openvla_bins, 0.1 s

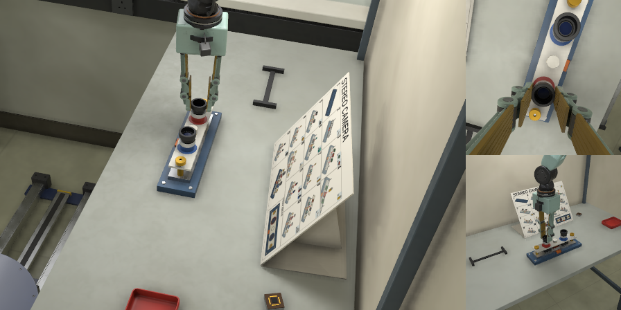R -88 -142 1525, -8 74 67, -100 -6 -4, 40. Base. Camera 1851, 8 -74 -67

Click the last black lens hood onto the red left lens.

128 128 128 128 128 128 75 128 128 128
